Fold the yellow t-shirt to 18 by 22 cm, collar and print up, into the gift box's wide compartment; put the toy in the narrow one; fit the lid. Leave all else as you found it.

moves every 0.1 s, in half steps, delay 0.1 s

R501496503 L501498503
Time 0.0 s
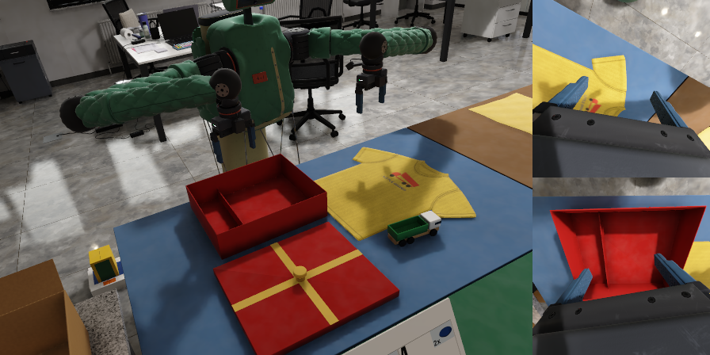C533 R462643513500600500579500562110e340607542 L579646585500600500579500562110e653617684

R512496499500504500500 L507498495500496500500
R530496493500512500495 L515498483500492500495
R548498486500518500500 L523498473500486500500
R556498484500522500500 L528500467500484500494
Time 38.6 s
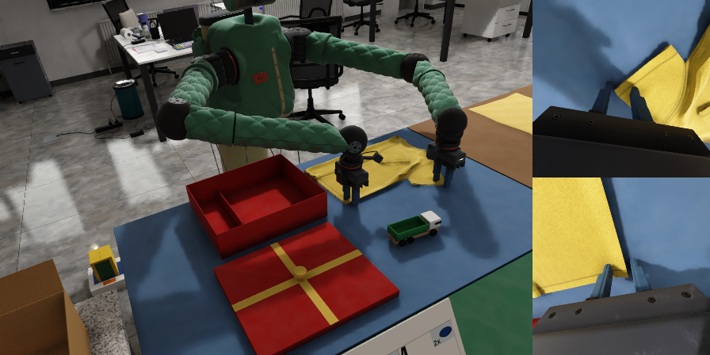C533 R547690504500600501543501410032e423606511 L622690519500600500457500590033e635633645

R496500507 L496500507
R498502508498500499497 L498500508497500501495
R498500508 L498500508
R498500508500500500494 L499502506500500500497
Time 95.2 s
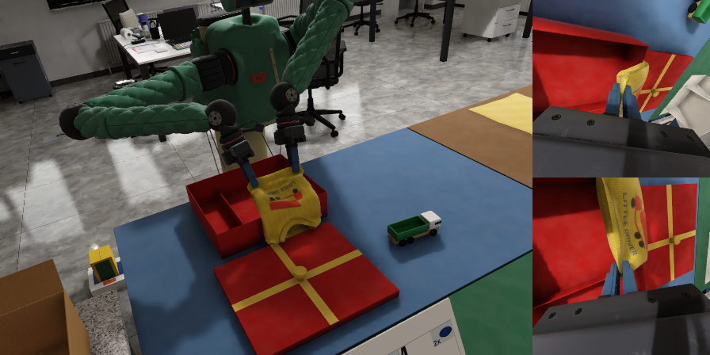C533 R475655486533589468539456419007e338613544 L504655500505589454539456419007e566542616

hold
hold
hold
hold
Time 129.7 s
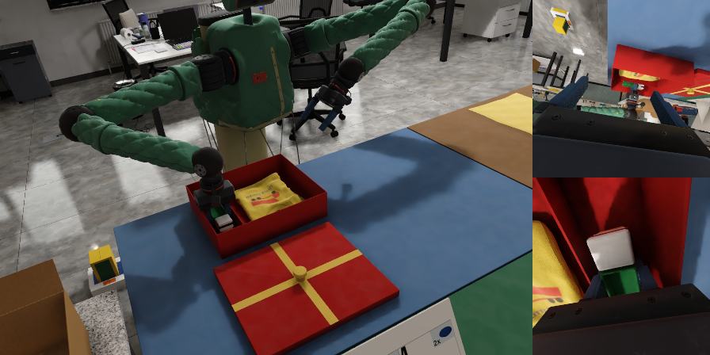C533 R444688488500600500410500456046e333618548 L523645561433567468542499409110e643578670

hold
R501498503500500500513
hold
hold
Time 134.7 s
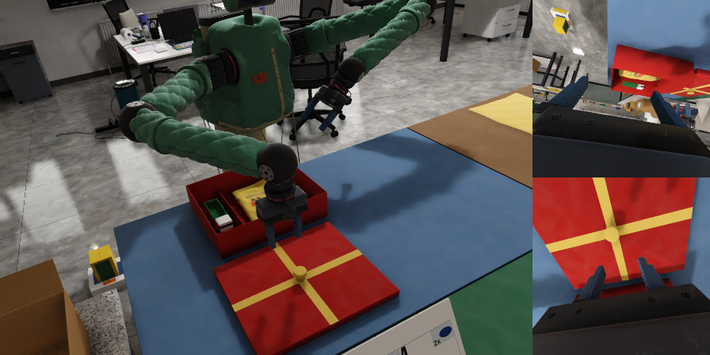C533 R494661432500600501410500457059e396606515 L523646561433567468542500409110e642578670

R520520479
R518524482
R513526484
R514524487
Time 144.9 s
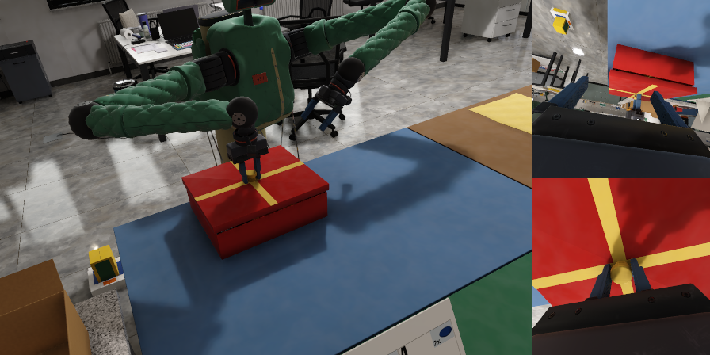C533 R472660503500600500410500456033e349610535 L523646561433567468542500409110e642579670

R501500503
R501500503
R501500503
R501500503
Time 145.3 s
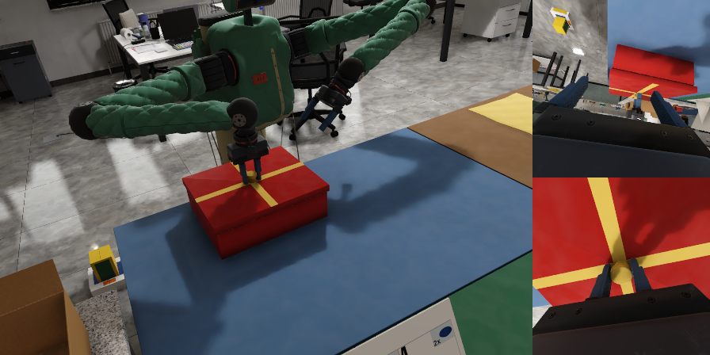C533 R472661503500600500410499456033e350611535 L523646561433567468542500409110e642579670

R501502503
R501502503
R501502503
R500502504
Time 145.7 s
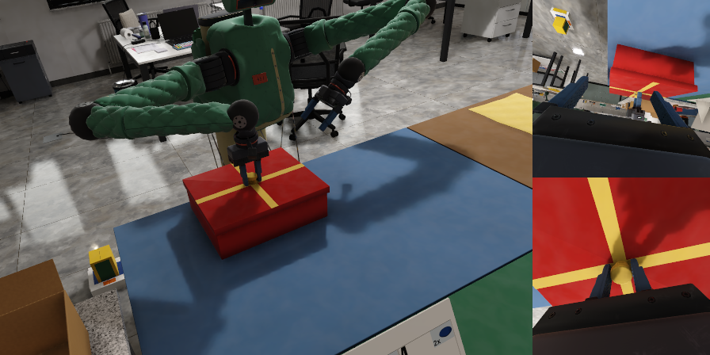C533 R472662503500600499410500456033e350611535 L523646561433567468542500409110e642579670

R500504504
R499504502
R499504502
R501504503
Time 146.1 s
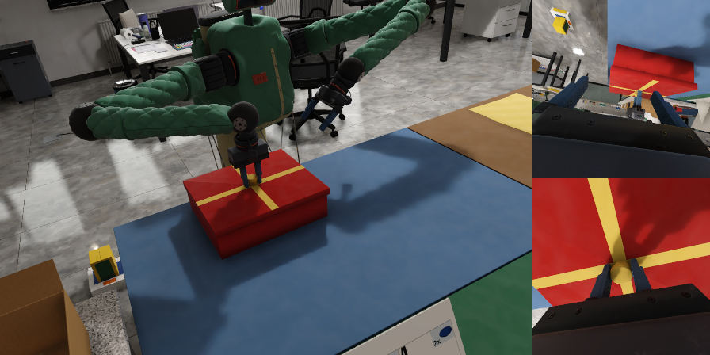C533 R472664502500600500410500456033e349611535 L523646561433567468542500409110e642579670

R500504504
R501504503
R499504502
R501502503
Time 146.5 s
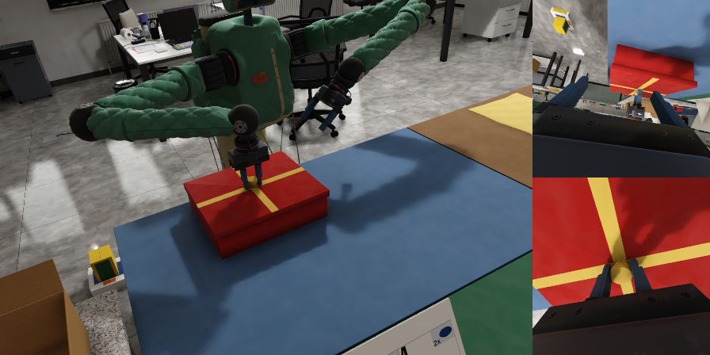C533 R472666503500600500410500456033e349612535 L523646561433567468542500409110e642579670

R501502503
R501502503
R499504502
R499506502
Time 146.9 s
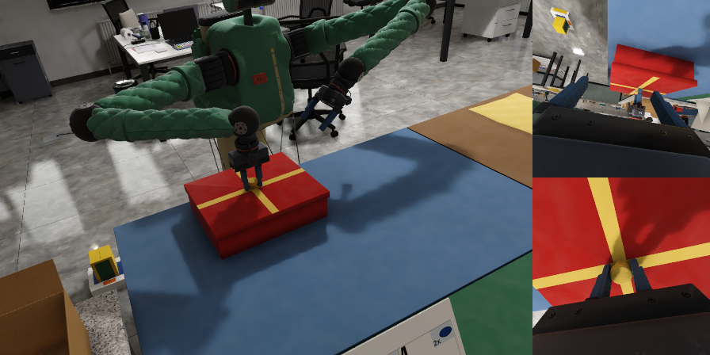C533 R472667503500600500410500456033e349612535 L523645561433567468542499409110e642579670

R499508502
Re507494495
R499510502
hold
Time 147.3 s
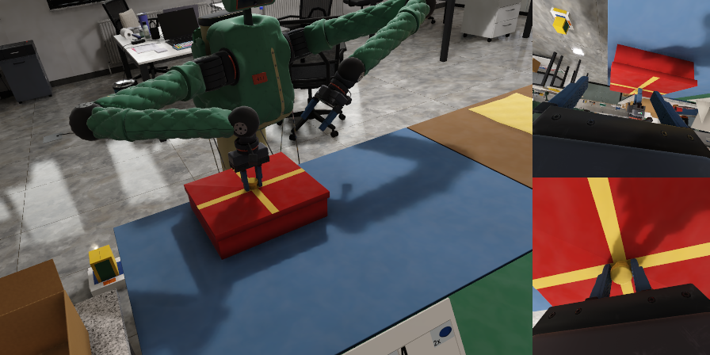C533 R472667503500600499410500456033e349611535 L523645561433567468542499409110e642578670

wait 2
R499508502
R499504502
R499502502
R501498503
R501496503
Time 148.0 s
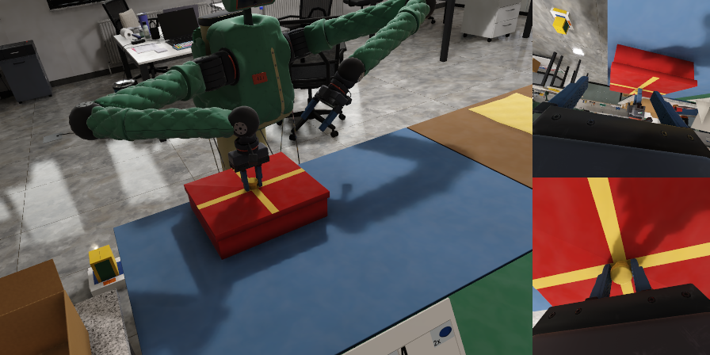C533 R472667503500600500410500456033e349611535 L523646561433567468542500409110e642579670

R501492503
R498490504
hold
R500490504
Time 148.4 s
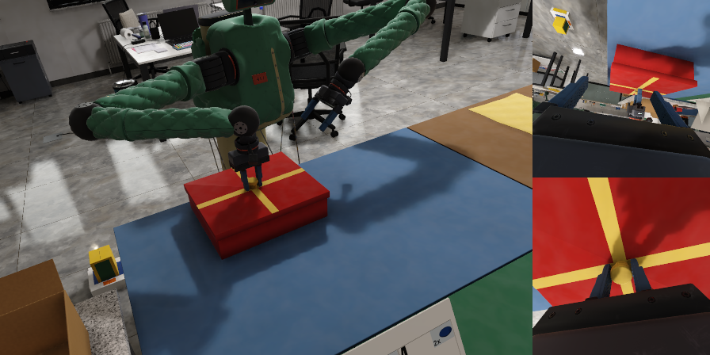C533 R472666503500600500410500456033e349611535 L523646561433567468542500409110e642578670

hold
hold
hold
R501494503
R501490503
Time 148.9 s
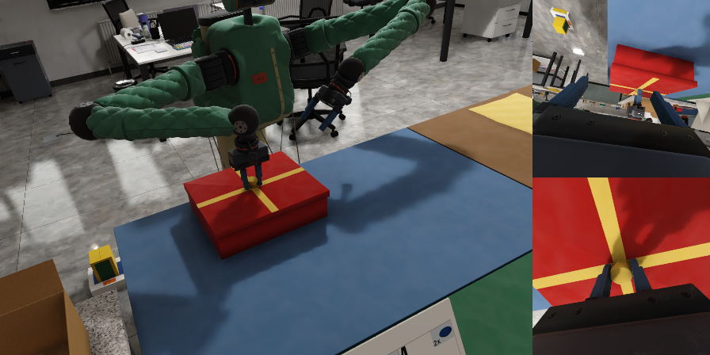C533 R472666503500600500410500456033e349611535 L523645561433567468542500409110e642578670

R499486502
R498482504
R500482504
R501482503
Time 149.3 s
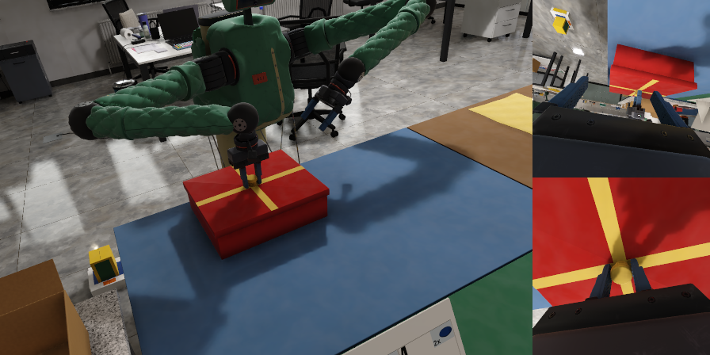C533 R472664503500600500410500456033e349611535 L523645561433567468542500409110e642578670

R501482503
R501484503
R500486504
R498488504
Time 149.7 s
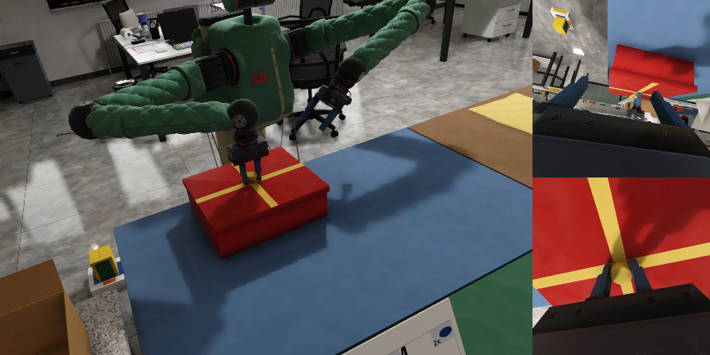C533 R472662503500600499410500456033e349610535 L523645561433567468542500409110e642578670

R499492502
R501498503
R501502503
R501504503
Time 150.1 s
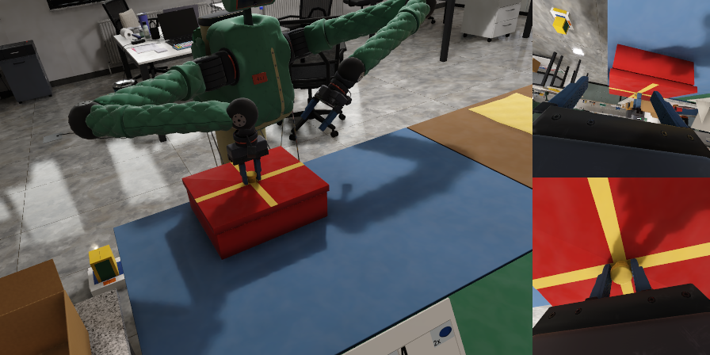C533 R472661503500600500410500456033e349610535 L523645561433567468542499409110e642578670

R501504503
R500504504
R500504504
R499504502
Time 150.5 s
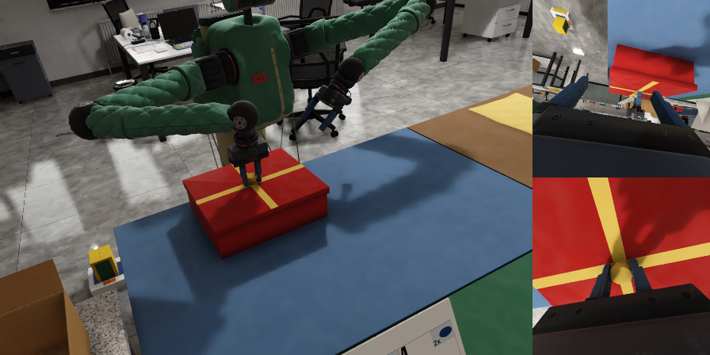C533 R472663503500600500410500456033e349611535 L523646561433567468542500409110e642578670

R499504502
R501506503
R501506503
R501504503
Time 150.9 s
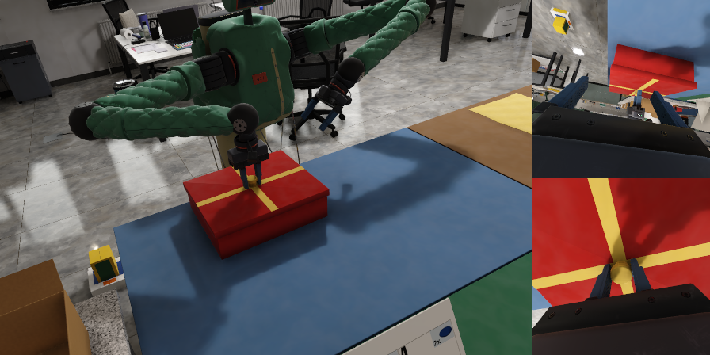C533 R472665503500600500410500456033e349611535 L523645561433567468542499409110e642578670

R501504503
R501504503
R501504503
R498504504
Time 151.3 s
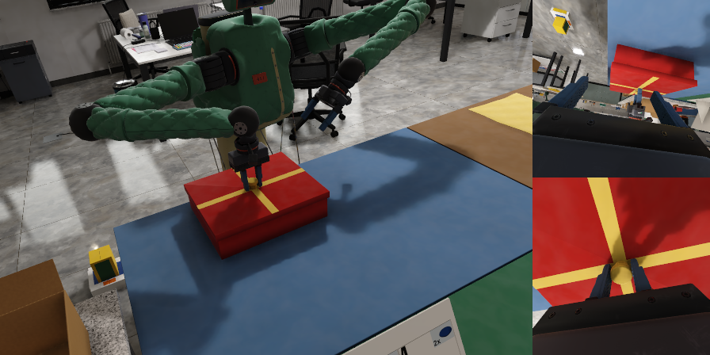C533 R472667503500600500410500456033e349612535 L523645561433567468542499409110e642578670

R498508504
R499510502
R499514502
R499516502
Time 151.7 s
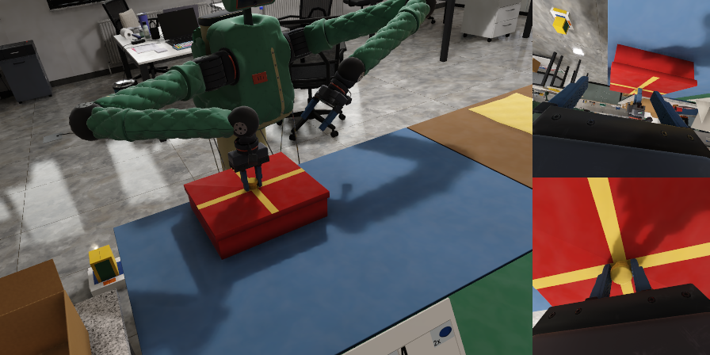C533 R472667503500600499410500456033e349612535 L523645561433567468542499409110e642578670

R499518502
R499520502
R499522502
hold
R499524502
hold
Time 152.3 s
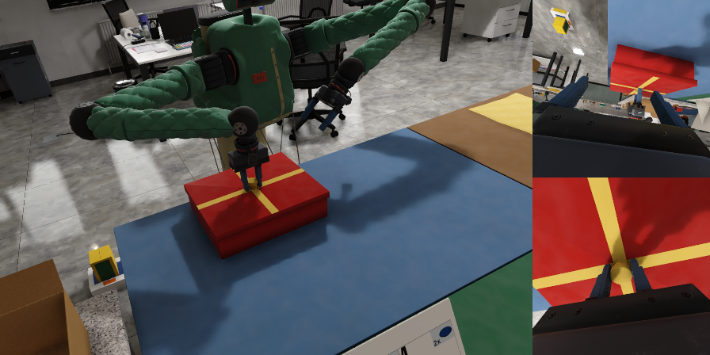C533 R472667503500600499410500456033e349612535 L523646561433567468542499409110e642579669

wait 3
R499520502
R499518502
R499514502
R499510502
R499506502
R499502502
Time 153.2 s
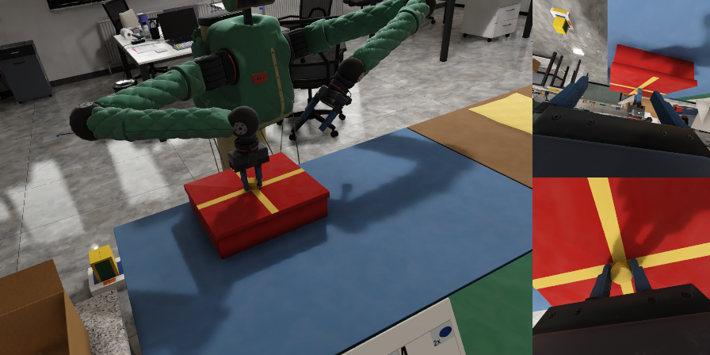C533 R472667503500600500410500456033e349612535 L523646561433567468542500409110e642579669

R499498502
R501494503
R500490504
R500488504
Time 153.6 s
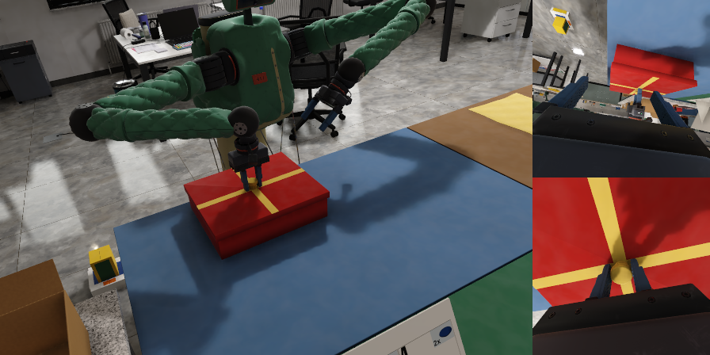C533 R472667502500600500410500456033e349612535 L523646561433567468542500409110e642579670

hold
hold
hold
hold
R501498503
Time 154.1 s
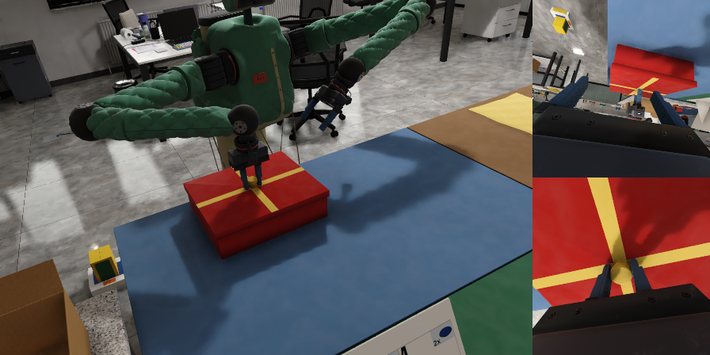C533 R472666503500600500410500456033e349612535 L523645561433567468542499409110e642578670

R501500503
R501502503
R499502502
R498504504
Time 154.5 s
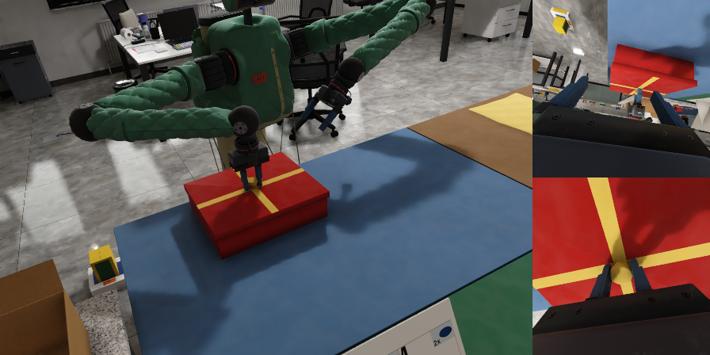C533 R472667503500600500410500456033e349612535 L523645561433567468542500409110e642578670

R500504504
R500508504
R501510503
R501512503
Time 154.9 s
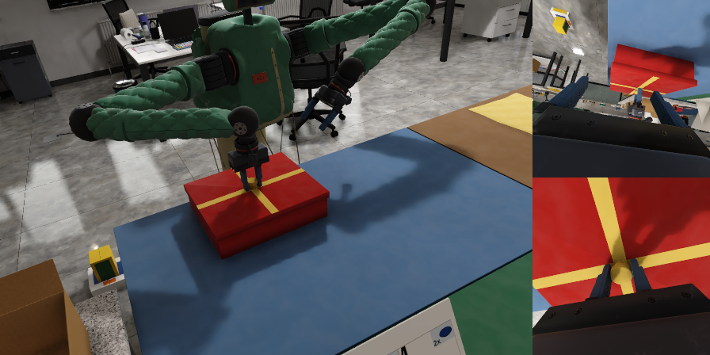C533 R472667503500600499410500456033e349612535 L523645561433567468542499409110e642578670

R501514503
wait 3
R501510503
R501506503
R501502503
R501498503
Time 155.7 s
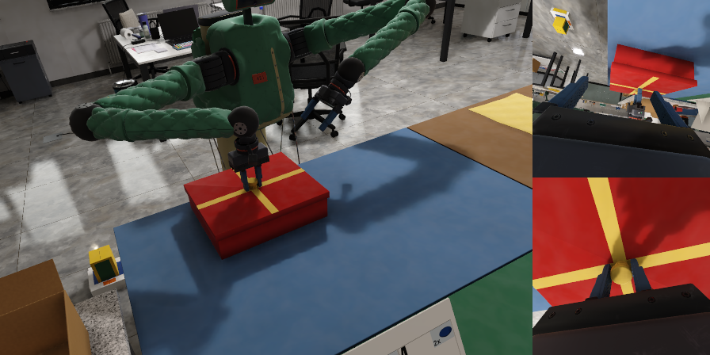C533 R472667503500600499410500456033e349612535 L523646561433567468542500409110e642579670

R501496503
hold
R500494504
R500494504500500500510
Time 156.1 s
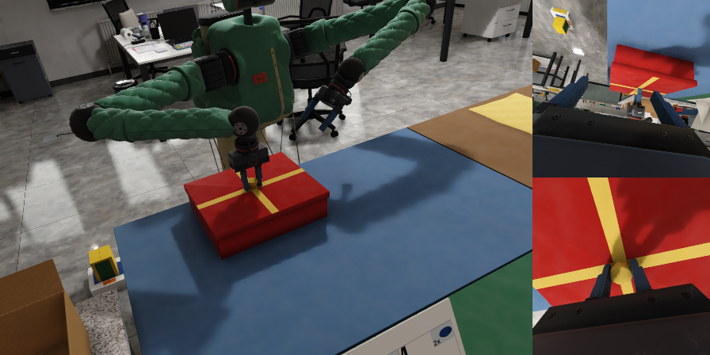C533 R472667503500600500410500456033e349612535 L523646561433567468542500409110e642578670

hold
R499492502
hold
R501496503500500500517
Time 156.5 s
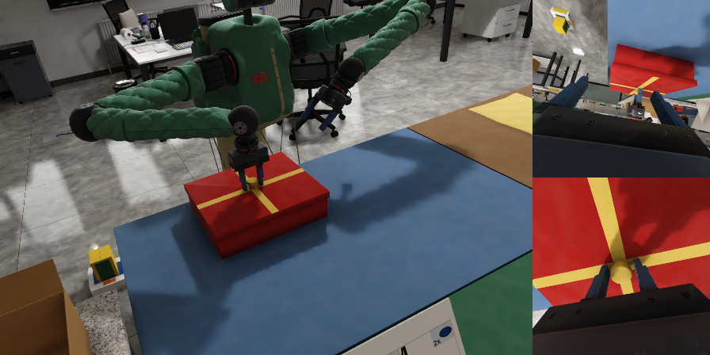C533 R472666503500600500410500456043e349612535 L523645561433567468542499409110e642578670

hold
hold
hold
R498494504
R498490504
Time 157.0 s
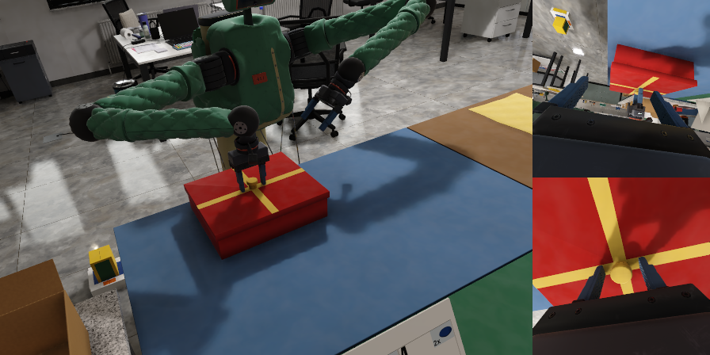C533 R472666503500600500410500456060e349612535 L523645561433567468542500409110e642578670

R501484503500500500505e507490495
R501480503
R501476503500500500504
R498474504
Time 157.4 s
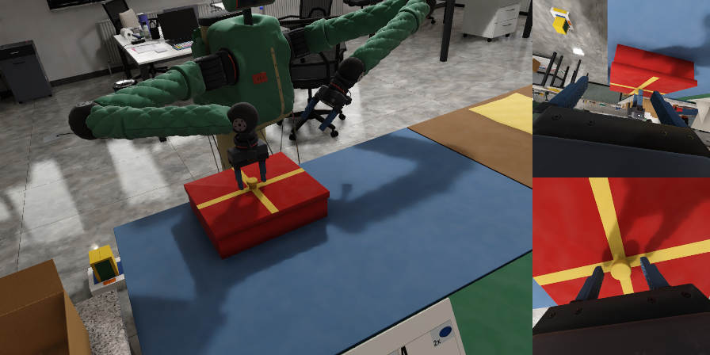C533 R472664503500600500410500456069e349610535 L523645561433567468542499409110e642578670

R498470504500500500504
R498470504
R498468504500500500505
R496466503
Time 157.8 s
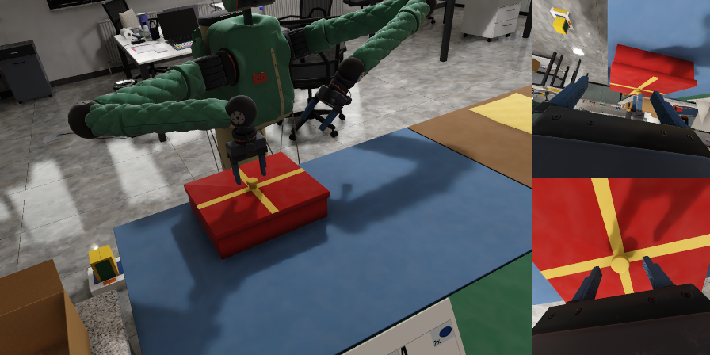C533 R471657503500600500410500456078e349609536 L523645561433567468542500409110e642578670

R494464503500500500506
R491462504
R486460506500500500507
R479460505
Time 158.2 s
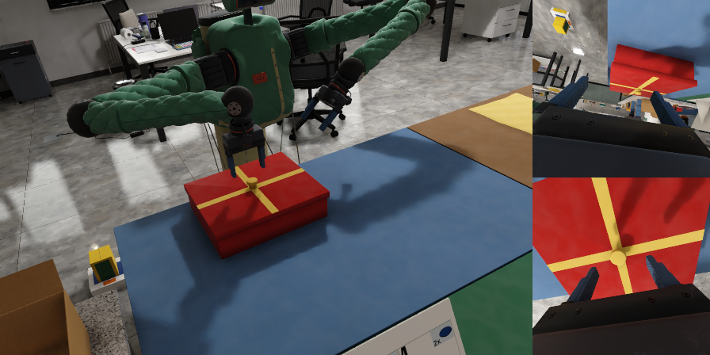C533 R470651503500600500410500456091e348609536 L523646561433567468542500409110e642578670

R474460507500500500506
R470460507
R467460508499500502505
R467462508
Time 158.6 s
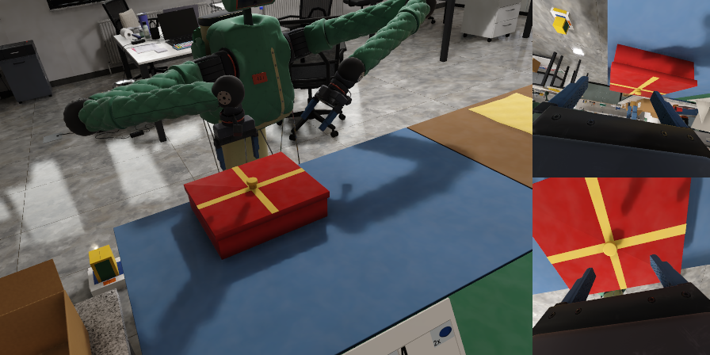C533 R464644504500600500410500456102e345609539 L523645561433567468542500409110e642578670

R467464508500500500505
R467468508
R467468508500500500503
R470470507
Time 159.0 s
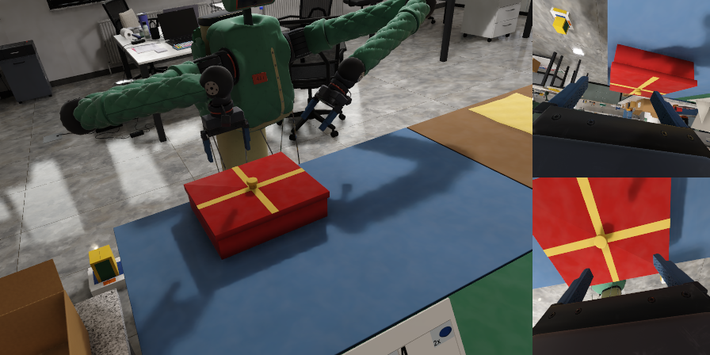C533 R457637505500600500410500456110e340609543 L523645561433567468542500409110e642578670

R474474507
R486484506
hold
hold
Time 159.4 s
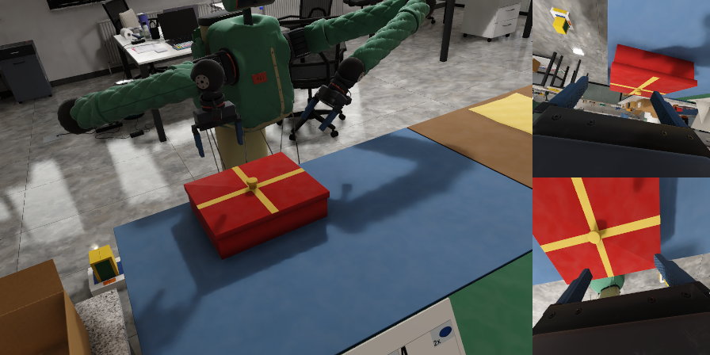C533 R452633506500600500410500456110e337610545 L523645561433567468542499409110e643578670

hold
hold
hold
hold
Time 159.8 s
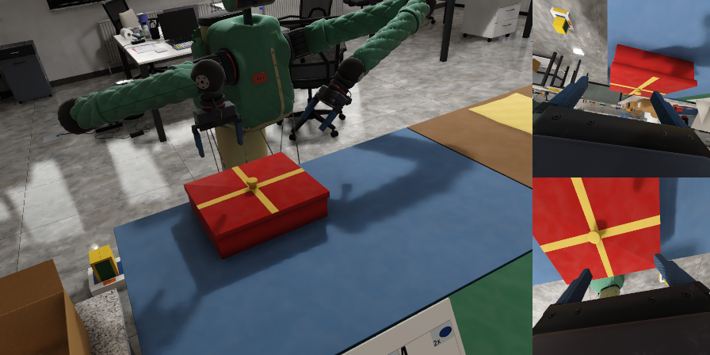C533 R453633505500600500410500456110e337610545 L523646561433567468542500409110e642578670

hold
hold
hold
hold
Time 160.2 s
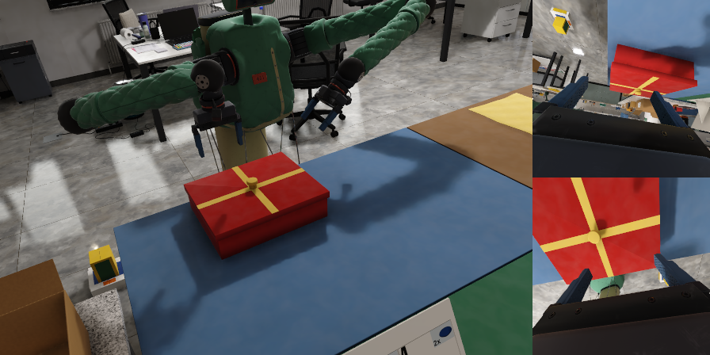C533 R452633506500600500410500456110e337610545 L523645561433567468542499409110e642578670

done
